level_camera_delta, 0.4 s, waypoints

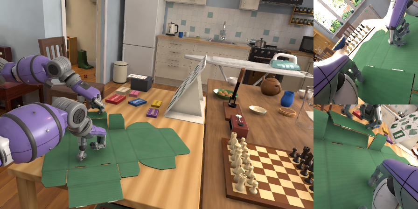R -173 450 639, 0 100 1, 41 -1 91, 29, tips 17 17 107, 16 77 108, 6 43 75, -10 40 66. L -215 394 832, 21 97 14, -94 16 29, 28, tips 12 -16 107, 16 -75 108, 6 -44 73, -10 -40 65. Base. Camera 1230, 4 36 93, 99 -11 0

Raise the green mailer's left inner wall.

R498508499499500501503t502499500i499503502m500500500r500500500 L514488462498500500484t505489497i501507497m500500496r500500496 B500500500
